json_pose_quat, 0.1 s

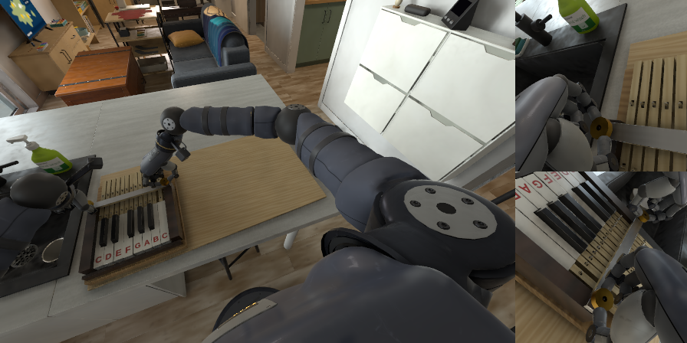R 570 13 986, 0 -1 -100, 5 100 -1, 9, tips 16 30 106, 18 64 107, 6 43 66, -9 40 59, -21 40 53. L 608 229 987, -1 0 -100, -91 -41 0, 10, tips 18 -29 106, 18 -64 108, 7 -43 67, -10 -40 60, -21 -39 54. Base. Camera 112 -41 1497, 51 -34 -79, -55 -83 0
{"right": {"position": [0.570, 0.013, 0.986], "rotation": [0.001, 0.027, 1.000, -0.004], "gripper": 0.009, "thumb": [0.016, 0.030, 0.106], "index": [0.018, 0.064, 0.107], "middle": [0.006, 0.043, 0.066], "ring": [-0.009, 0.040, 0.059], "little": [-0.021, 0.040, 0.053]}, "left": {"position": [0.608, 0.229, 0.987], "rotation": [0.001, 0.840, -0.543, -0.003], "gripper": 0.010, "thumb": [0.018, -0.029, 0.106], "index": [0.018, -0.064, 0.108], "middle": [0.007, -0.043, 0.067], "ring": [-0.010, -0.040, 0.060], "little": [-0.021, -0.039, 0.054]}, "base": [0.000, 0.000, 0.000]}

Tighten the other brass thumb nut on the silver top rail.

{"right": {"position": [0.570, 0.011, 0.986], "rotation": [0.001, 0.207, 0.978, -0.003], "gripper": 0.000, "thumb": [0.019, 0.036, 0.104], "index": [0.019, 0.056, 0.104], "middle": [0.007, 0.044, 0.064], "ring": [-0.010, 0.040, 0.057]}, "left": {"position": [0.609, 0.228, 0.987], "rotation": [0.001, 0.740, -0.672, -0.001], "gripper": 0.000, "thumb": [0.018, -0.036, 0.104], "index": [0.019, -0.056, 0.104], "middle": [0.007, -0.043, 0.065], "ring": [-0.010, -0.040, 0.058], "little": [-0.021, -0.040, 0.053]}}
